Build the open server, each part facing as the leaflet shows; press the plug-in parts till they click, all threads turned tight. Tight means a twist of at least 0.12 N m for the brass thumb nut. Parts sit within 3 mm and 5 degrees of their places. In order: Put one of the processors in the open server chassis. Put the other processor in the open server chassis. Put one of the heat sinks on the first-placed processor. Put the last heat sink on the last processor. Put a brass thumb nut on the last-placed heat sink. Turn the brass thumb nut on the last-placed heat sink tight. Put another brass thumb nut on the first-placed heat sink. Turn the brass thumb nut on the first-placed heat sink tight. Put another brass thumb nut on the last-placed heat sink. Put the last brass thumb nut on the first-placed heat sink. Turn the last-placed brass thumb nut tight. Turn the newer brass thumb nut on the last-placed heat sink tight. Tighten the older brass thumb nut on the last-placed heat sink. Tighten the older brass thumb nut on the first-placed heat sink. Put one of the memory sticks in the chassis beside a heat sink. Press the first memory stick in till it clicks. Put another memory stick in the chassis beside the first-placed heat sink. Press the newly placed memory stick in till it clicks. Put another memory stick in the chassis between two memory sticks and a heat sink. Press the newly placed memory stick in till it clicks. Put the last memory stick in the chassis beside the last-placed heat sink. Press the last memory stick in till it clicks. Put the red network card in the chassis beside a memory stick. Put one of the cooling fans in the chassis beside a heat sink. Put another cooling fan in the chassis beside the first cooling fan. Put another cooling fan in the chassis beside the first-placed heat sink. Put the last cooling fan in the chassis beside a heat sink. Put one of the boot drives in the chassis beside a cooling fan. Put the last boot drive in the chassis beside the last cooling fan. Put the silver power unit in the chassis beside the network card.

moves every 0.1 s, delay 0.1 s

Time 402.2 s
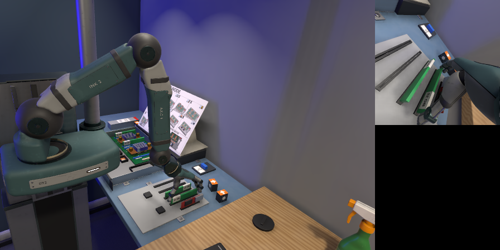C524 R513666454509599486583500556096t515476616i521617617m504613620e472527436

Rt500515505i499486506m500496502
Rt500514505
hold
R500499500
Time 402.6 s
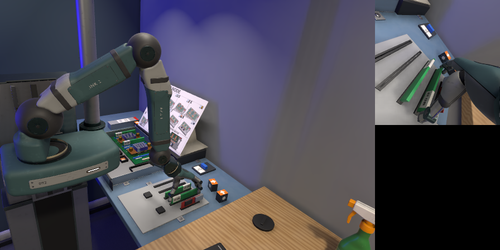C524 R513666454510599486583500556096t515479617i522618617m504609622e472527436

R500496500
R501488500
R501478500500501500500
R500472499
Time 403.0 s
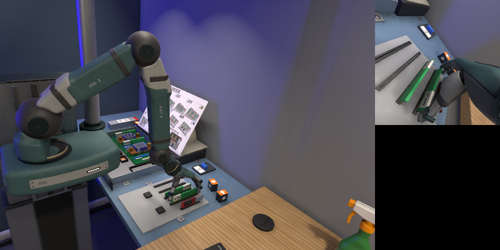C524 R513661454509599486583500556096t515479618i522618617m504609622e469523435

R499470500
R499479500500500500500
R500491500
hold
